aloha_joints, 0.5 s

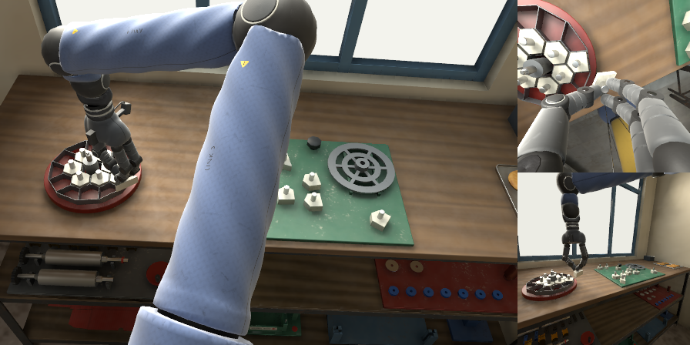R joints 117 11 -117 101 -71 25 -70, 716 26 130, -6 -10 -99, -42 -90 12, 1, tips 0 -15 176, 15 13 178, -15 5 176. Torso joints 599. Base. Camera -4 -320 986, 67 1 -74, 9 -99 7
[2.038, 0.199, -2.040, 1.760, -1.241, 0.428, -1.216, 0.01, 0.000, -0.015, 0.176, 0.015, 0.013, 0.178, -0.015, 0.005, 0.176, 0.599, 0.000, 0.000, 0.000]

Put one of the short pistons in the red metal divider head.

[1.978, 0.111, -2.025, 1.686, -1.233, 0.402, -1.155, 0.00, 0.000, -0.009, 0.174, 0.015, 0.005, 0.175, -0.015, 0.005, 0.176, 0.599, 0.000, 0.000, 0.000]
